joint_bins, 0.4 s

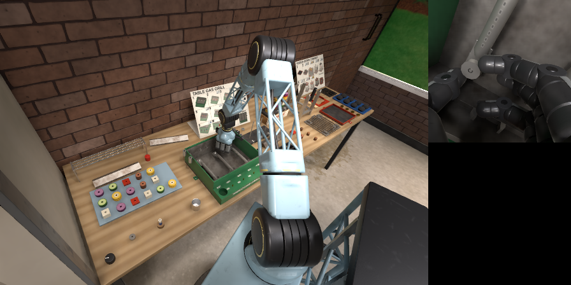R joints 52 52 6 101 -25 22 -125, 517 -529 40, 2 -14 -99, -17 98 -14, 42, tips 0 -59 175, 30 -15 154, 0 6 175, -30 -19 145. Torso joints 592. Base. Camera 106 316 947, 37 -63 -68, -82 -57 9

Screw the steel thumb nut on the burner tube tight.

129 122 125 143 125 118 130 67 128 129 128 128 128 127 128 128 128 128 128 128 128 128 128 128
